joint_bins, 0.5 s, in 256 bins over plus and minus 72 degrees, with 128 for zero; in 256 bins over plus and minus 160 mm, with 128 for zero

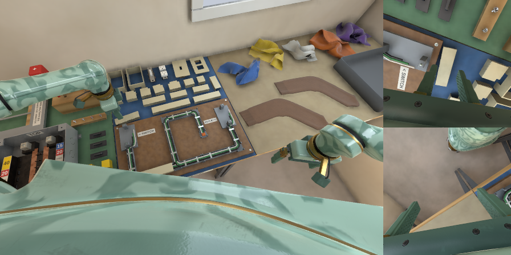R joints 58 71 -94 129 -146 83 -140, 277 -299 114, -1 0 -100, 0 100 0, 110. L joints 48 58 -73 94 90 -85 3, 408 353 71, 0 1 -100, 85 53 0, 38. Torso joints 469. Base. Camera 92 9 645, 45 6 -89, 14 -99 0

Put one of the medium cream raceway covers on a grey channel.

128 128 128 128 128 128 128 255 129 125 128 127 128 126 130 88 128 128 128 128
